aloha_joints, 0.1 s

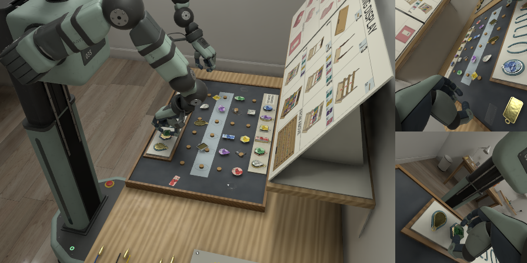R joints 123 -7 9 98 -21 -56 -140, 373 -88 54, 0 0 -100, -97 23 0, 13, tips 14 22 90, 14 57 91, 5 37 55, -9 36 49. L joints 139 67 23 135 31 22 -62, 409 248 83, 0 1 -100, -92 38 0, 7, tips 15 -25 91, 15 -54 92, 5 -36 63, -8 -34 55. Torso joints 763. Base. Camera 705 -895 805, -21 73 -65, 97 26 -3
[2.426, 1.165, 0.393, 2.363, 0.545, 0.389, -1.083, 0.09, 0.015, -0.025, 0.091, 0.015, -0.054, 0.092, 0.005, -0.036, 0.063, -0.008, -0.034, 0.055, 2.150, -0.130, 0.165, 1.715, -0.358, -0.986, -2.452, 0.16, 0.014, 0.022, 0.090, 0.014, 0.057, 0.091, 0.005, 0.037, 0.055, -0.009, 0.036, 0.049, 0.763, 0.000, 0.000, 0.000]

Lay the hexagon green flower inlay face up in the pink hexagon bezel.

[2.419, 1.160, 0.396, 2.362, 0.541, 0.392, -1.082, 0.10, 0.014, -0.025, 0.091, 0.014, -0.054, 0.092, 0.005, -0.036, 0.063, -0.008, -0.034, 0.055, 2.146, -0.240, 0.157, 1.705, -0.360, -1.006, -2.571, 0.00, 0.014, 0.025, 0.089, 0.014, 0.054, 0.090, 0.005, 0.037, 0.055, -0.009, 0.036, 0.049, 0.763, 0.000, 0.000, 0.000]
